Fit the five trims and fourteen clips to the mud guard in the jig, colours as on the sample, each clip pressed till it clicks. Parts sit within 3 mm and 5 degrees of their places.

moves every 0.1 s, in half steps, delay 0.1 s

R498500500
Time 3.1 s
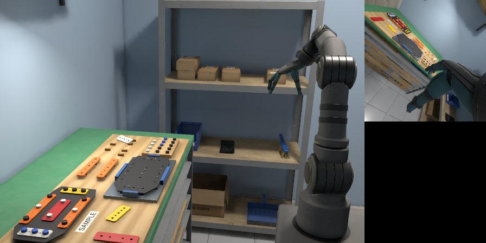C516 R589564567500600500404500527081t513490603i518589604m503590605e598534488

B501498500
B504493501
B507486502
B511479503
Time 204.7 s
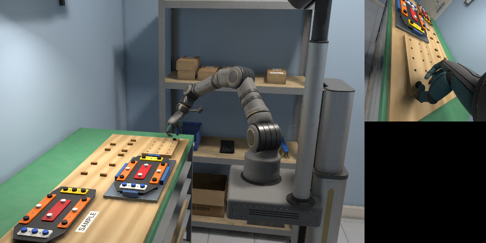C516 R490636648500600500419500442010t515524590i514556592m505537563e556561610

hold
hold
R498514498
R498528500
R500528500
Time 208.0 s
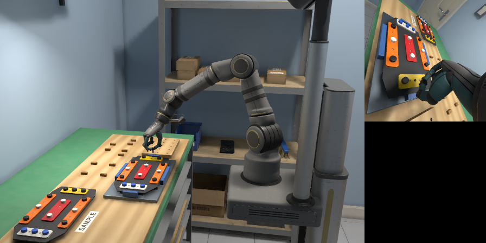C516 R470630588500600500419500442005t515526590i515550592m505538553e555545584

R496512490
hold
hold
R500500502
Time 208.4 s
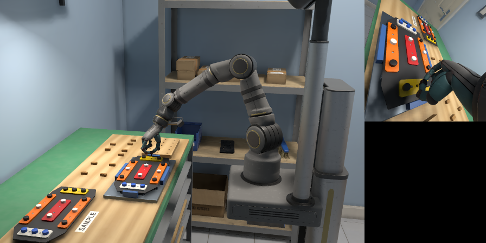C516 R469632586500600500419500442005t515526590i515550592m505538553e554546584

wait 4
R500504500
R500510500
R500514500
R498514502
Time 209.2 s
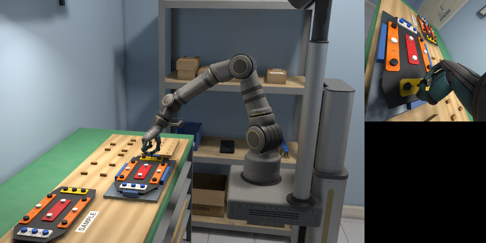C516 R469633586500600500419500442005t515526590i515550592m505538553e554546585

R500512502
R500512500
R500512500
R500512500
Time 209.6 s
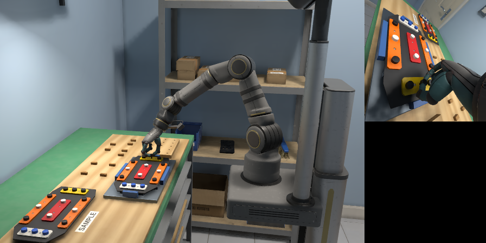C516 R469635586500600500419500442005t515526590i515550592m505538553e553547586

hold
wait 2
Rt501506498i501493497
Rt500503499i500497499
Rt500499500i500501500
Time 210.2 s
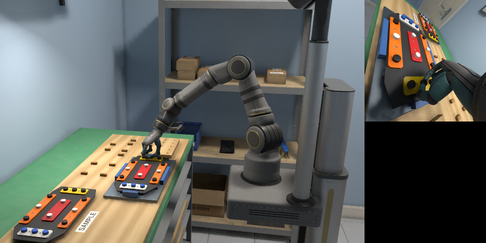C516 R469637586500600500419500442005t515526590i515550592m505538553e552547586

hold
Rt500498500i500502500
Rt500497500i500502500
Ri500502500
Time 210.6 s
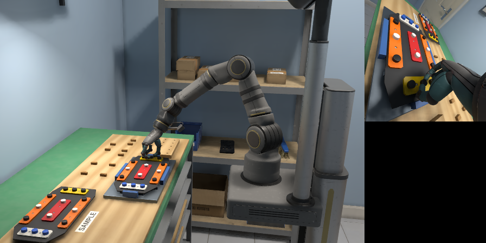C516 R470636586500600500419500442008t515524590i515552592m505538553e552547586

Rt500499500i500503500m500499503
Rt500501500m500499506
R498494502m500498506
R498484502i500498499m500500507
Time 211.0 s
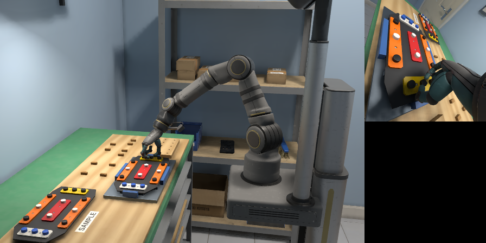C516 R470636586500600500419500442010t515523590i515555592m505537557e552547586

R500482500t500505500i500495499
R500488500i500495500
Ri500495500m500500501
R500500502i501495500
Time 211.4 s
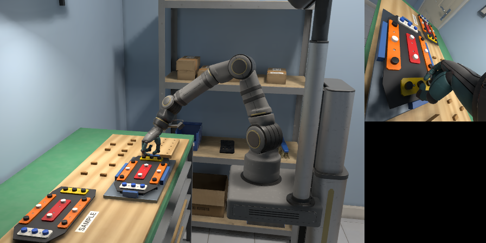C516 R469634586500600500419500442004t515527590i515550592m505537562e553546585

R500504500t500501500i501495500
Rt500502500i501495500
R500508500t500503500i500495500
R500512500t500504500
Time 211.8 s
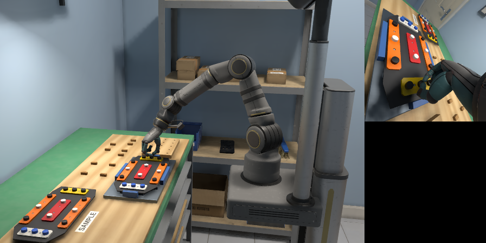C516 R469634586500600500419500442000t515529590i516544592m505537562e553546585

R500516502t500504500
R500518502t500504500
R500522502
R500526500
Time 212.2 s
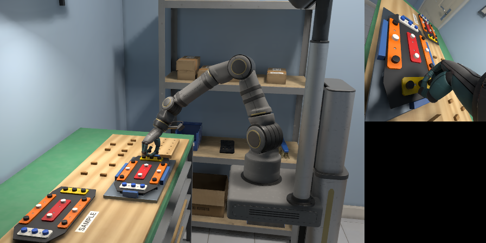C516 R469635586499600500419500442000t514533589i516542590m505537562e552547586

R500526500t501503501i500500501
hold
hold
R500504500t500494502i498509502
R500484500
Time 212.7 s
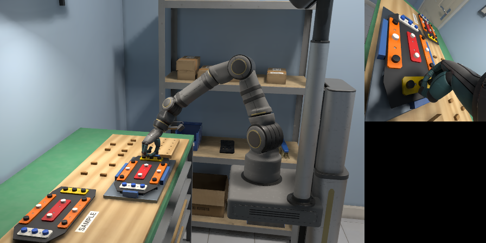C516 R469636586499600500419499442000t514534589i516543590m505537562e552547587

R502462498t500487502i497516502
R508442500t500485501i498516501
R516426497t499485501i498515500
R524416497t498485502i498514502
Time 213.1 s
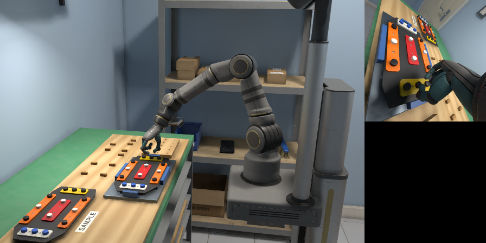C516 R470630586500600500419500442012t514523591i514558592m505537562e555545583

R534410495t499489502
R544414493i500505502
R548428492
R544446495
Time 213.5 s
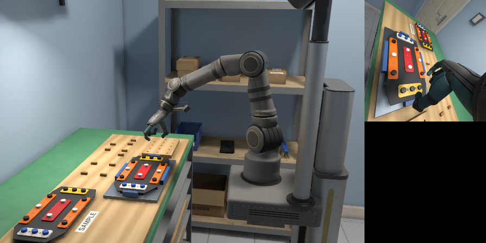C516 R476615585500600500419500442033t513508593i512571594m505537562e563541573

R528468497
hold
hold
hold
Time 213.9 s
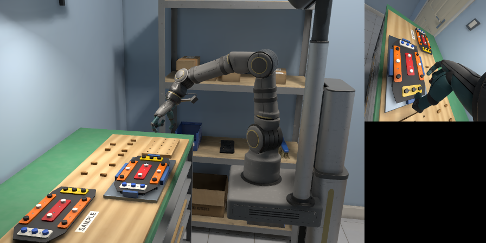C516 R482607583500600500419500442034t513507593i513572594m505537562e567540565

hold
hold
hold
hold
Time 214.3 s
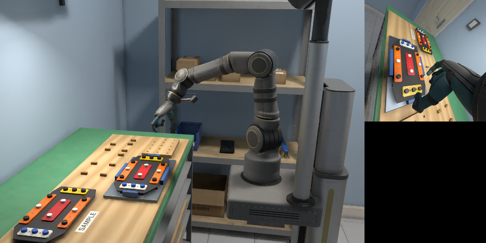C516 R482607584500600500419500442034t513507593i513572594m505537562e567540565

hold
hold
hold
hold
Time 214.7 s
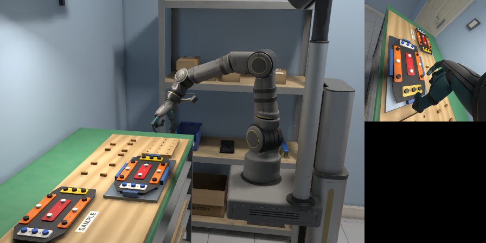C516 R482607584500600500419500442034t513507593i513572594m505537562e567540565

done
